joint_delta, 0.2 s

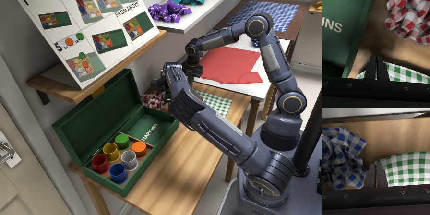R joints -9 34 -16 82 -13 59 -89, 551 -263 45, 9 -1 -100, -100 -1 -9, 2. L joints -11 58 38 68 -53 78 -110, 549 -34 44, 9 0 -100, 27 -96 2, 3. Torso joints 331. Base. Camera 93 744 802, 42 -65 -64, -87 -49 -8

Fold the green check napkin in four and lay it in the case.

R501502500498500498501503 L500501499498498498499503
